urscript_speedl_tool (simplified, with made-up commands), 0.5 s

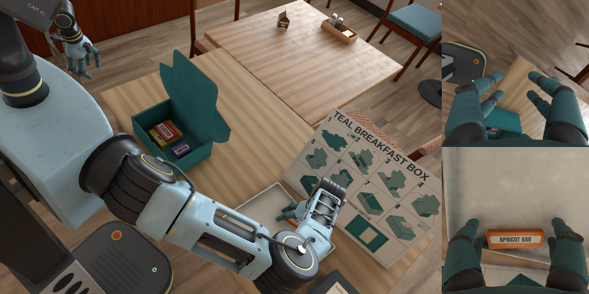R 347 874 363, 0 100 0, -80 0 60, 112, tips 18 -66 131, 19 66 131, -19 66 131, -19 -66 131. L -382 748 859, 9 99 11, 29 -13 95, 39, tips 19 28 131, 19 -28 131, -19 -28 131, -19 28 131. Base. Camera 899, 9 80 59, 99 -11 0

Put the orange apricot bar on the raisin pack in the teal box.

right: speedl(in_tool([0.000, 0.000, 0.003, 0.00, 0.00, 0.00]), a=5)
right: rq_move(40)
right: set_thumb([0.000, 0.023, 0.000])
right: set_index([0.000, -0.024, 0.000])
right: set_middle([0.000, -0.022, 0.000])
right: set_ring([0.000, 0.024, 0.000])
left: speedl(in_tool([0.000, 0.000, 0.000, 0.00, 0.00, 0.00]), a=5)
left: rq_move(165)
left: set_thumb([0.000, 0.000, 0.000])
left: set_index([0.000, 0.000, 0.000])
left: set_middle([0.000, 0.000, 0.000])
left: set_ring([0.000, 0.000, 0.000])
set_base([0.000, 0.000, 0.000])
